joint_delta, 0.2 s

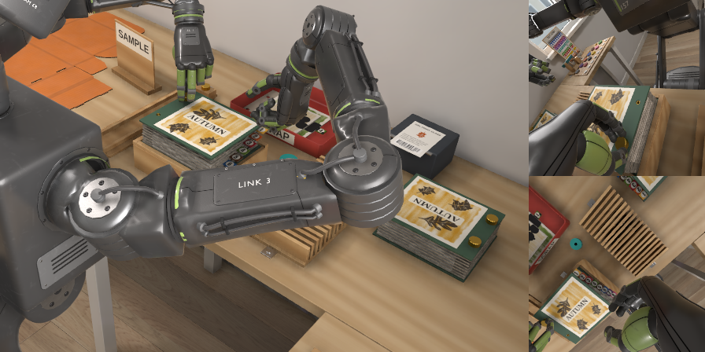R joints 119 57 -100 102 127 -83 133, 433 -157 1021, -6 89 -46, 3 -46 -89, 21, tips 15 29 124, 24 64 125, 6 65 125, -10 40 66, -21 39 60. L joints 93 20 -86 58 128 -97 -90, 506 76 915, 0 -1 -100, 67 74 -1, 13, tips 14 -33 124, 24 -60 126, 6 -61 125, -10 -43 56, -22 -42 51. Torso joints 301. Base. Camera -381 -716 1632, 66 43 -62, 59 -80 7

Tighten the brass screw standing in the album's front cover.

R500500500500500500500499t500500500i500500499m500500500r500500499l500500500 L501503501504500505510488t500498499i499502499m500501499r500500500l501500501 B500500500
